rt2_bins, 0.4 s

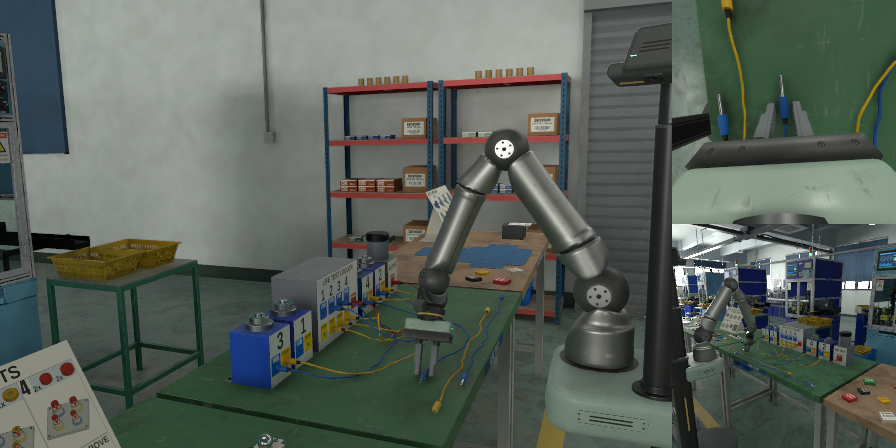R 419 99 16, -1 42 -91, 100 2 0, 24. Base. Camera 52 1442 587, 40 -91 -15, -92 -40 -3

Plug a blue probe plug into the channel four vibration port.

0 128 128 128 128 128 128 255 128 128 128
